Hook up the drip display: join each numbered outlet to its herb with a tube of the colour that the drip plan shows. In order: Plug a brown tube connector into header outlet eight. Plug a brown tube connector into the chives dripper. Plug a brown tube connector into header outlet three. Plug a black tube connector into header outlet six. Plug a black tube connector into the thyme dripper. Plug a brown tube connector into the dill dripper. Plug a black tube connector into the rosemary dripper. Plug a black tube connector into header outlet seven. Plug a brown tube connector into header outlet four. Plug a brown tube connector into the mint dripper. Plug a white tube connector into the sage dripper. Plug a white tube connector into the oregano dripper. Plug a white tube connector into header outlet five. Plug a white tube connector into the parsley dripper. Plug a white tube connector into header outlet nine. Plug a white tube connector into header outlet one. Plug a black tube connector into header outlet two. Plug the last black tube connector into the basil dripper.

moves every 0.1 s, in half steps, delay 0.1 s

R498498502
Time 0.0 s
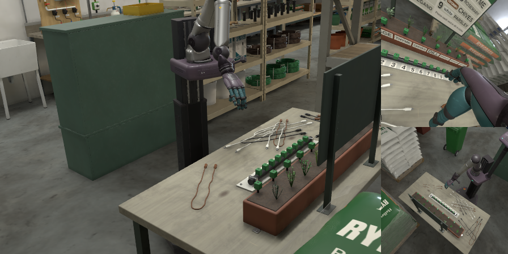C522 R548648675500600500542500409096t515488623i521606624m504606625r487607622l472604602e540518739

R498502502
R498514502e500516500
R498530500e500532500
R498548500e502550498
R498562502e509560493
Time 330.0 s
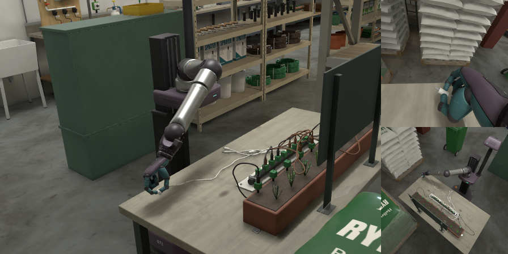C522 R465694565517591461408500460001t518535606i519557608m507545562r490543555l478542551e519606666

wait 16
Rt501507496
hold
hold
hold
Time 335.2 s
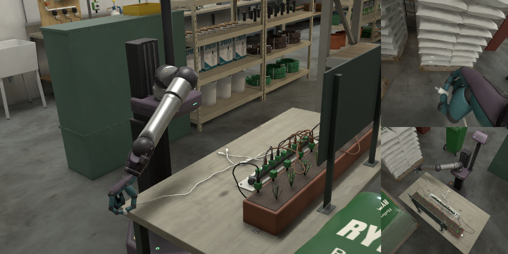C522 R434694531517591461408500461001t518535606i519557607m507545562r490543555l478542551e488606630

B499470499
B500484500
hold
hold
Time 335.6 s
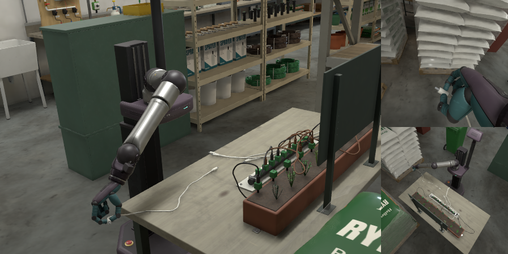C522 R426694523517591461408500461001t518535606i519557607m507545562r490543555l478542551e482606624

hold
hold
hold
hold
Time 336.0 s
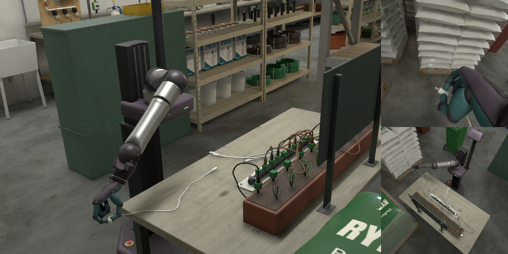C522 R427694523517591461408500461001t518535606i519557607m507545562r490543555l478542551e482606624

hold
R509470511500498500500
R521442518500494500500
R534408527500482500500
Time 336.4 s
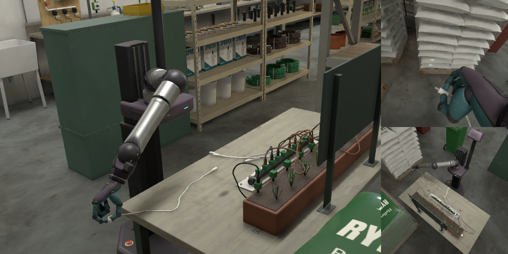C522 R428692524517591462408500460001t518535606i519557607m507545562r490543555l478542551e482606624

R541394536500472500500
R545394538500462500500
R545404538500454500500
R549422538500450500500t501508496
